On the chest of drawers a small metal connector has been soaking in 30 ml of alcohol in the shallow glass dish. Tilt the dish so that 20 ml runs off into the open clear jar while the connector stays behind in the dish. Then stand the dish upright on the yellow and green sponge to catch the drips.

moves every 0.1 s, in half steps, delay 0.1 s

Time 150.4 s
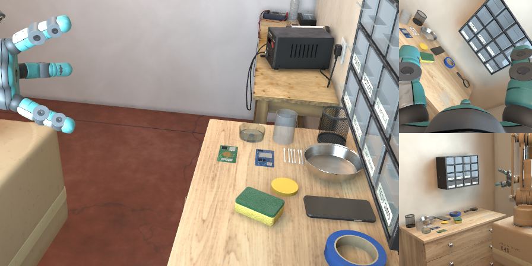C529 R451560399596507526527472408133t500420620i570540620m430540620e371486451

hold
R508502506
R521506515498498502500
R541512530496496504500
R560518547494494504500
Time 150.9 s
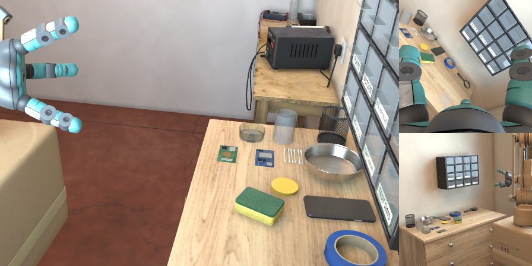C529 R456561402596509528529471409133t500420620i570540620m430540620e371486450

R573524561492492506500
R577530568490492506500
R575534573490492506500
R575536573492492508500
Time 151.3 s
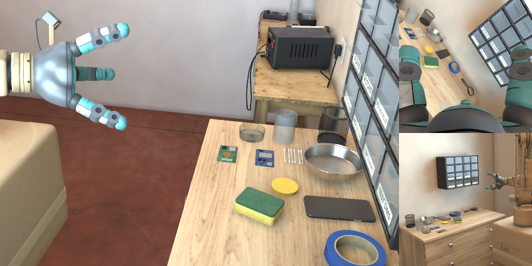C529 R472567416594514532535467412133t500420620i570540620m430540620e374486446

R574538575492492508500
R570540577492492506500
R568540579490490506500
R566542579490490508500
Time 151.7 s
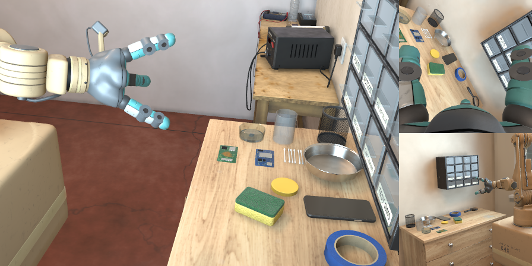C529 R487576432591521536542464417133t500420620i570540620m430540620e386488441

R562546579492492508500
R560548581492492508500
R558548583490490508500
R556550583490490508500
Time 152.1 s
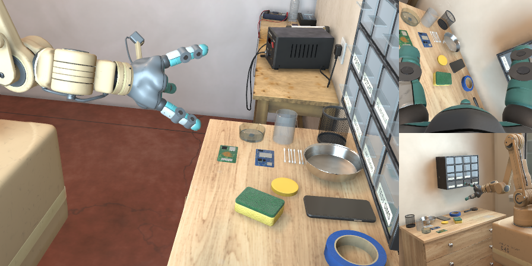C529 R500586449587529540549462422133t500420620i570540620m430540620e400491441

R554552584492492506500
R552552584492492506500
R550552584490490508500t500502500i498499500m502499500
R546554584490490508500t500505502i494497503m506497503
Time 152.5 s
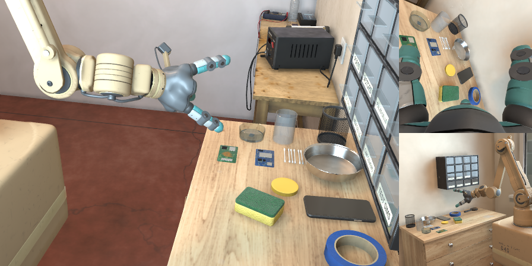C529 R511597467583535543555459427133t500420620i569540620m431540620e415498447

R544556584492492508500t500501500i499500500m501500500
R544556586492492508500t500503499i498499499m502499499
R542556586492492506500t500503499i498499499m502499499
R538556584492492506500t500504499i498499499m502499499
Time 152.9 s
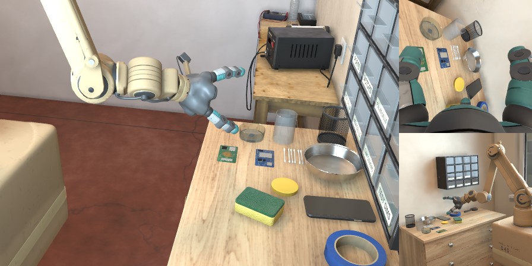C529 R521609485578542546561458433130t500425620i565538620m435538620e428506455

R536558584490490508500t500504500i497498499m503498499
R536558586490490508500t500505500i497498499m503498499
R534556585492492506500i497498500m503498500
R532554579492492506500t500505501i494497502m506497502
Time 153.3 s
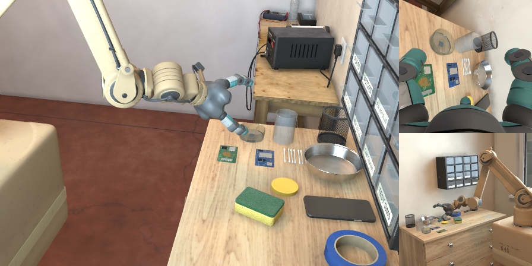C529 R529622503573549547567457440120t500430620i561535620m439535620e437516465

R525544563494494506500t500510501i488493502m512493502
R516530545496496504500t500501500i499499500m501499500
R507516526t500497499i503502498m497502498
R502506510
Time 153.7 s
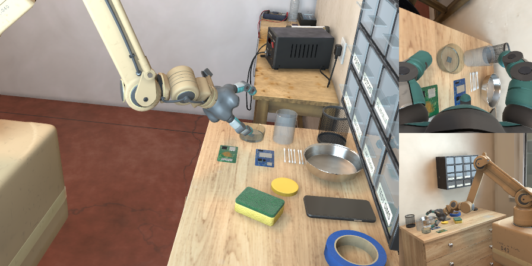C529 R533629514570553548571457443111t500434620i557533621m443533621e441522471

hold
Rm498501500
hold
hold
R508508504t500502500i497498500m502499500
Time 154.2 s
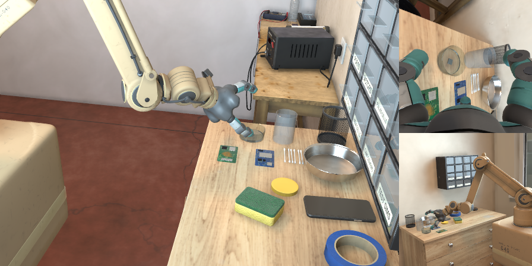C529 R533629514570553548571458443118t500431620i560535619m440535620e441523471

R519516511t500505500i495497500m504498500
R533528520t500505500
R541538526t500504500m504498500
R541540528i496498501
